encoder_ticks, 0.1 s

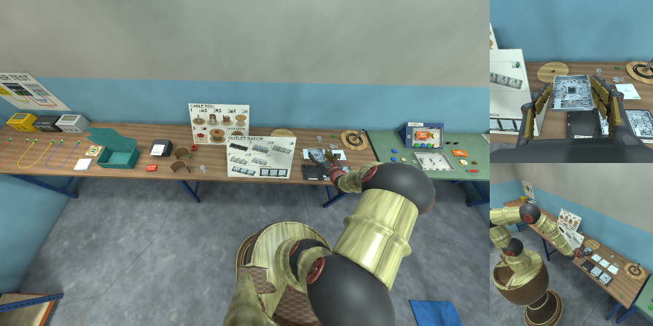R joints 39 -13 90 78 123 45 24, 579 -227 1073, 87 6 -49, 7 -100 -1, 85. Torso joints 405. Base. Camera 43 190 1881, 50 1 -87, 3 -100 0
2487,1897,3068,2941,3444,2556,2326,85,405,0,0,2048

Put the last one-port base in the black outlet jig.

2499,1978,3118,2852,3506,2559,2255,76,405,0,0,2048
